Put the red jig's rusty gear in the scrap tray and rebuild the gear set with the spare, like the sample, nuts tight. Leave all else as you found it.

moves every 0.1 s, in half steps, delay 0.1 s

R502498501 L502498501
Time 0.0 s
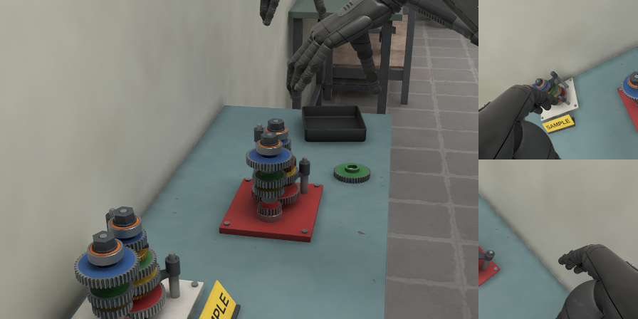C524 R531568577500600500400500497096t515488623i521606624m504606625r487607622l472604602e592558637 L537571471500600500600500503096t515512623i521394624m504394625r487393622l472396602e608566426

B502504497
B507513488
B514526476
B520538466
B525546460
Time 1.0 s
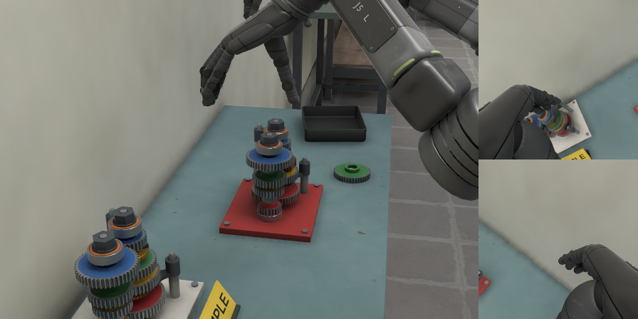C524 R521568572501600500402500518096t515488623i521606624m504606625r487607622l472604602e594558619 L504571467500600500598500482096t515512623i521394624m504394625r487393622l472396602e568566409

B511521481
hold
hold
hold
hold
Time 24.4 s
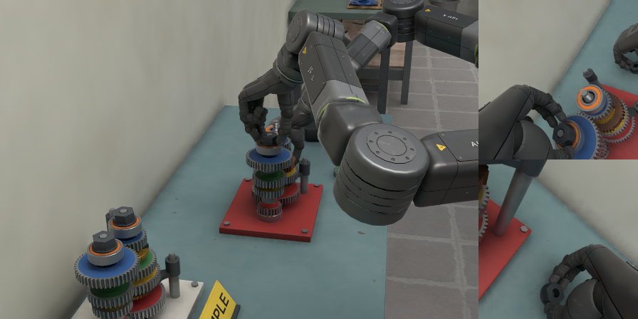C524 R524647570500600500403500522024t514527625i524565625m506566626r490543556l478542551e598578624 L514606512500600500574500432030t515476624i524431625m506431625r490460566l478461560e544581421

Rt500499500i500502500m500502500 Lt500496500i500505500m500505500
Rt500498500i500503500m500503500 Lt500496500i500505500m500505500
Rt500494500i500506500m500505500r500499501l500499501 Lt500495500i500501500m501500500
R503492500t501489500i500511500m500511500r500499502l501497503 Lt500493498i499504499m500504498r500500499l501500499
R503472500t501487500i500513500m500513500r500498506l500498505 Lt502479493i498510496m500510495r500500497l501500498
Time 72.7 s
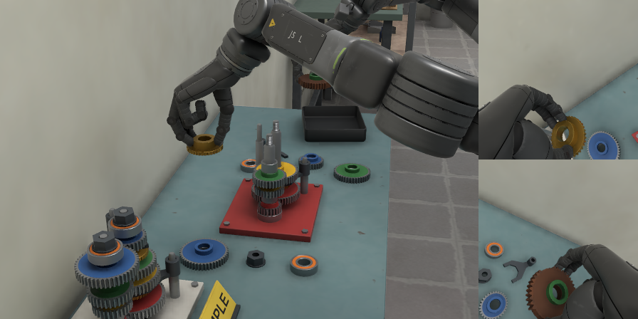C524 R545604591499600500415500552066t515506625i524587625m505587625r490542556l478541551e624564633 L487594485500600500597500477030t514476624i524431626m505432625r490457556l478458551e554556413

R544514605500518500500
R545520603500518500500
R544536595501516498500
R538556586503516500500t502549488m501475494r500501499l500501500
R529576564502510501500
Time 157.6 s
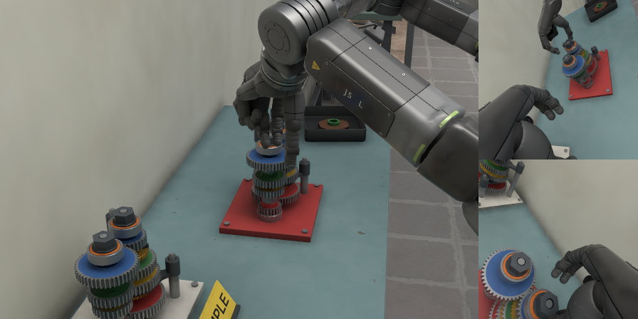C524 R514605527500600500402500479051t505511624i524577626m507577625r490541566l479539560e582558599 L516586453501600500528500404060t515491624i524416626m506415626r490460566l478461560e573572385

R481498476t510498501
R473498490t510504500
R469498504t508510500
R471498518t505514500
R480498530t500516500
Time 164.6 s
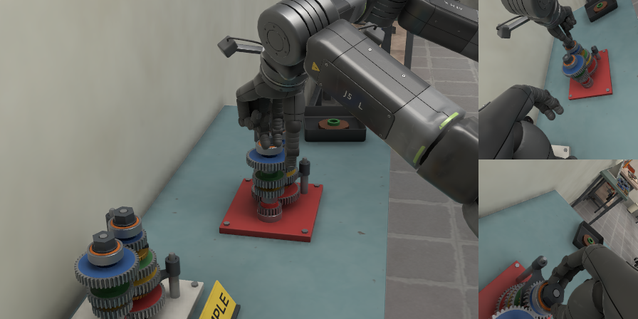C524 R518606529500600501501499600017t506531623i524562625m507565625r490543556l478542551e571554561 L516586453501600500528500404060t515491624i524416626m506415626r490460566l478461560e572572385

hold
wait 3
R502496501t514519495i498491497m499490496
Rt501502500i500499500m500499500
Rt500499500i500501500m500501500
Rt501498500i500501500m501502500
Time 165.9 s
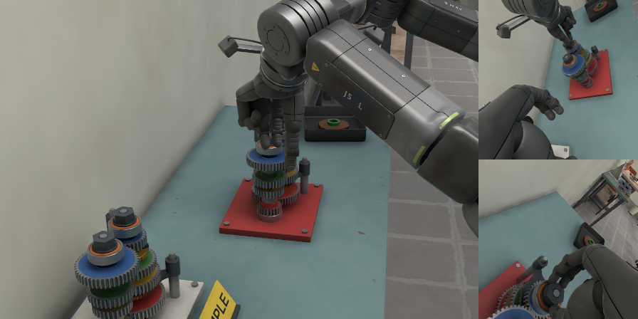C524 R518606529500600501498499600027t507526623i525567625m506569625r490543556l478542551e571554562 L516586453501600500528500404060t515491624i524416626m506415626r490460566l478461560e572572385

R503470502500484500500t505488501i500512500r500499503l501499506
R503454502498476499500i500506500m500505500r500500502
R505442504498470499500r500500502l501500504
R512442507498466499500r500500502l500500502
R520450510499464502500t500501500r500500502e529454532
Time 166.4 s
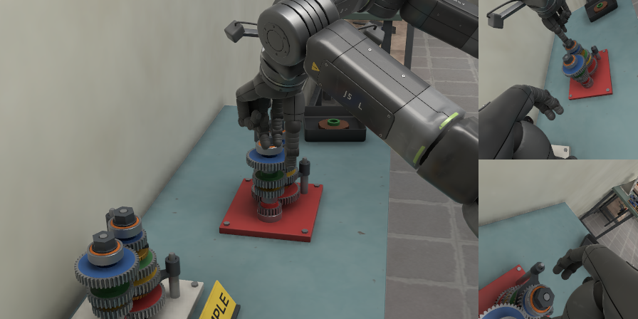C524 R519596530500600500480500598061t515509624i524584625m506584625r490541563l479539558e575548566 L516586453501600500528500404060t515491624i524416626m506415626r490460566l478461560e572572385

R532462517499462502500r500500502l500500501e539446544
R545470523500462500500e547444550
R556480529498464499500r500500502e552450561
R562488531498464499500r500499501
R565490533500464500500r500499501
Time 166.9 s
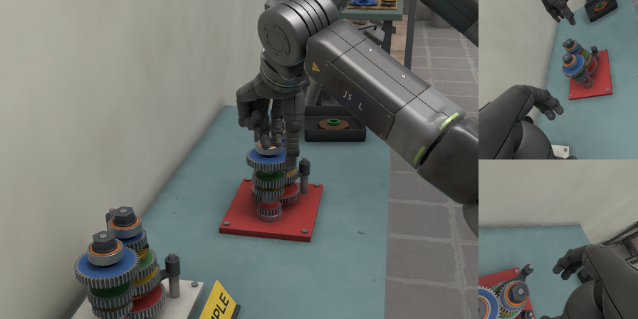C524 R527589533500600500452500588060t515509624i524584625m506584625r490541565l478539560e584537576 L516587453501600500528500404060t515491624i524416626m506415626r490460566l478461560e572572385

R565492533500464500500
R565492533500464500500
R563494529500466500500
R552494524500472500500
R537494517498482499500
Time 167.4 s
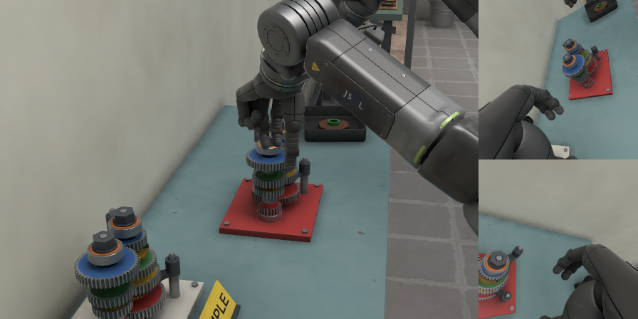C524 R543587541500600500427500569060t515509624i524584625m506584625r490540566l478539560e596534595 L516586453501600500528500404060t515491624i524416626m506415626r490460566l478461560e572572385

R519496512500490497500
hold
hold
hold
hold
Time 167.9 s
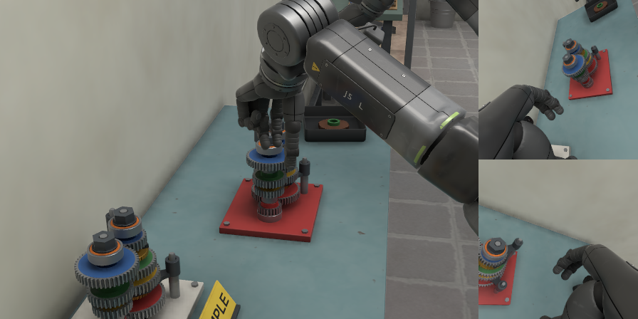C524 R547587543501600500421501562060t515509624i524584625m506584625r490540566l478539560e599535600 L516587453501600500528500404060t515491624i524416626m506415626r490460566l478461560e572572385

hold
hold
hold
hold
hold
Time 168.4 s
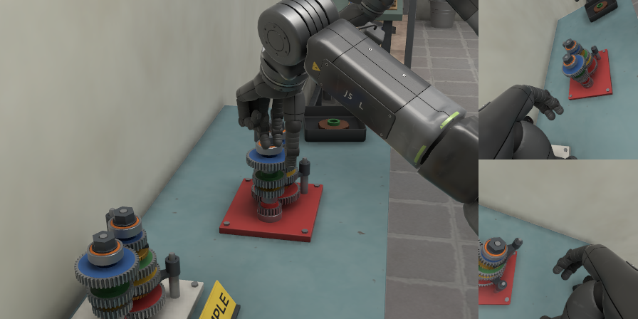C524 R547587543501600500422501562060t515509624i524584625m506584625r490540566l478539560e599535600 L516586453501600500528500404060t515491624i524416626m506415626r490460566l478461560e572572385

hold
hold
hold
hold
hold
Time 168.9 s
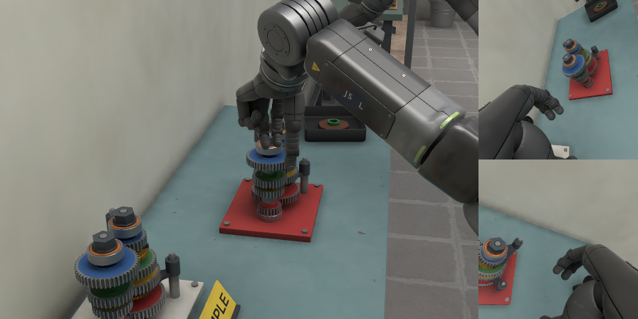C524 R547587543501600500422501562060t515509624i524584625m506584625r490540566l478539560e599535600 L516586453501600500528500404060t515491624i524416626m506415626r490460566l478461560e572572385

done
